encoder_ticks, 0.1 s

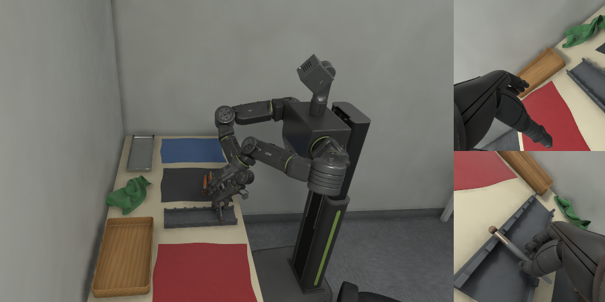R joints 85 8 -126 108 36 -76 126, 428 16 31, 0 0 -100, 100 -7 0, 8, tips 13 26 105, 18 47 106, 3 47 105, -11 46 102, -23 45 92. L joints 126 55 -120 130 68 -67 80, 470 181 289, 0 0 -100, -100 0 0, 81, tips 13 10 103, 18 -89 104, 3 -90 105, -11 -90 102, -24 -88 86. Torso joints 737. Base. Camera 730 1151 1069, -22 -82 -52, -97 22 7
3015,2137,613,3281,2454,1182,3486,8,13,26,105,18,47,106,3,47,105,-11,46,102,-23,45,92,3482,2676,681,3531,2826,1282,2954,81,13,10,103,18,-89,104,3,-90,105,-11,-90,102,-24,-88,86,737,0,0,2048

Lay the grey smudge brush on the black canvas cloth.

3014,2137,612,3282,2453,1182,3486,0,13,37,102,17,43,104,3,42,105,-11,44,102,-23,42,92,3482,2676,681,3531,2826,1282,2954,81,13,10,103,18,-89,104,3,-90,105,-11,-90,102,-24,-88,86,737,0,0,2048
